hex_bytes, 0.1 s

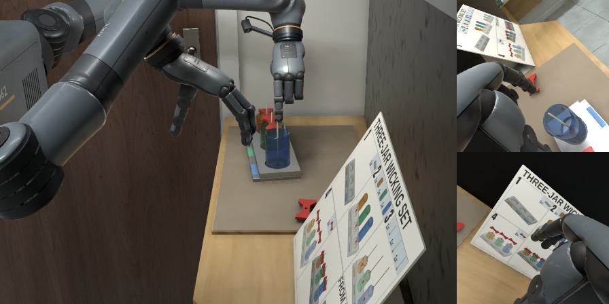R -47 469 1043, 0 100 0, 99 0 -13, 96, tips 17 -13 122, 29 106 123, 6 107 125, -18 107 121. L 93 590 1423, 0 100 0, -1 0 100, 58, tips 17 4 124, 28 -96 125, 6 -43 74, -13 -41 66. Base. Camera 753, -2 44 90, 100 4 0

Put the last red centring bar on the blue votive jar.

8008008008008008000008008008008008008008008008008008008007CD6F987E8167FC83F66A800800800800800800800800800800800800800800800
